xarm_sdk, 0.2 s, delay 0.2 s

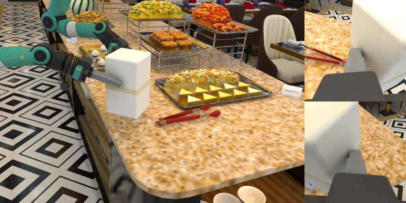R 294 -44 987, 83 42 -37, 38 -91 -16, 0. L 295 101 988, 83 -41 -37, -37 -91 17, 0. Base. Camera 714 -804 1359, -32 83 -45, 92 39 5
right.set_servo_cartesian([293.9, -43.9, 987.0, -156.1, -66.0, 0.8])
right.set_gripper_position(0)
left.set_servo_cartesian([294.8, 100.9, 987.5, 156.0, -65.8, -0.1])
left.set_gripper_position(0)
base.move(0.0, 0.0, 0.0)

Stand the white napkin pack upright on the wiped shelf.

right.set_servo_cartesian([294.3, -40.7, 988.7, -155.1, -66.2, 0.4])
right.set_gripper_position(3)
left.set_servo_cartesian([295.1, 97.7, 987.5, 155.1, -65.7, 0.1])
left.set_gripper_position(3)
base.move(-17.0, -1.0, 2.9)
